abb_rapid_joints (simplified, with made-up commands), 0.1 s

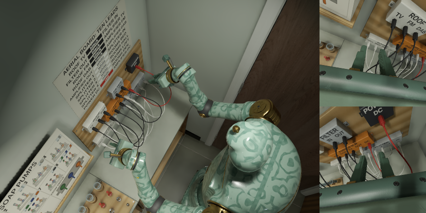R joints 49 1 -4 115 67 -148 79, 566 -208 430, 72 9 -69, -9 -97 -22, 28. L joints 47 8 -16 117 64 -138 87, 562 175 409, 73 -7 -68, 11 -97 23, 28. Torso joints 396. Base. Camera 191 357 1593, 22 -36 -91, -87 -49 -2
T_ROB_R: MoveAbsJ [48.9,1.1,-3.7,115.2,66.6,-147.8,79.4], v10, fine, tool0;
T_ROB_R: g_MoveTo 28.1;
T_ROB_L: MoveAbsJ [47.0,8.4,-16.1,116.6,63.9,-138.2,87.1], v10, fine, tool0;
T_ROB_L: g_MoveTo 28.1;
Set_torso [396.4];
Set_base [0.0,0.0,0.0];

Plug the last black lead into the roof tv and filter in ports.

T_ROB_R: MoveAbsJ [47.8,3.2,3.9,117.3,71.0,-151.6,79.5], v400, fine, tool0;
T_ROB_L: MoveAbsJ [44.0,8.8,-14.9,119.4,62.6,-138.1,89.3], v150, fine, tool0;
Set_base [0.1,0.0,0.0];
